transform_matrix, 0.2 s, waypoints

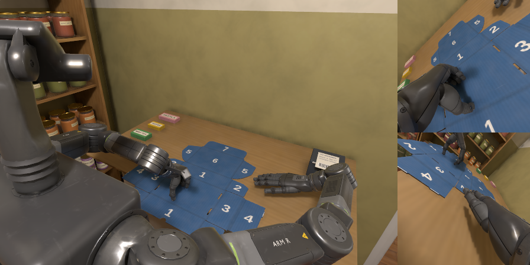R 565 -314 856, 0 26 -97, 2 97 26, 30, tips 57 103 74, 27 143 97, 5 154 102, -17 144 98, -39 121 88. L 402 8 882, -2 0 -100, -100 1 2, 61, tips 15 -9 125, 21 -85 125, 4 -85 125, -12 -86 122, -27 -88 109. Base. Camera -98 -350 1469, 76 43 -49, 49 -87 1
right matrix: -1.000 0.023 0.003 0.565 0.023 0.966 0.257 -0.314 0.003 0.257 -0.966 0.856; gripper: 0.030; thumb: 0.057 0.103 0.074; index: 0.027 0.143 0.097; middle: 0.005 0.154 0.102; ring: -0.017 0.144 0.098; little: -0.039 0.121 0.088
left matrix: -0.008 -1.000 -0.023 0.402 -1.000 0.008 -0.003 0.008 0.003 0.023 -1.000 0.882; gripper: 0.061; thumb: 0.015 -0.009 0.125; index: 0.021 -0.085 0.125; middle: 0.004 -0.085 0.125; ring: -0.012 -0.086 0.122; little: -0.027 -0.088 0.109
base: 0.000 0.000 0.000

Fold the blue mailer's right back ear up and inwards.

right matrix: -1.000 0.022 0.004 0.564 0.022 0.966 0.256 -0.310 0.002 0.256 -0.967 0.840; thumb: 0.056 0.104 0.074; ring: -0.017 0.145 0.098; little: -0.040 0.123 0.085
left matrix: -0.008 -1.000 0.029 0.399 -1.000 0.008 -0.004 0.008 0.004 -0.029 -1.000 0.876; gripper: 0.062; thumb: 0.015 -0.008 0.125; index: 0.021 -0.087 0.126; middle: 0.004 -0.086 0.125; little: -0.028 -0.088 0.109
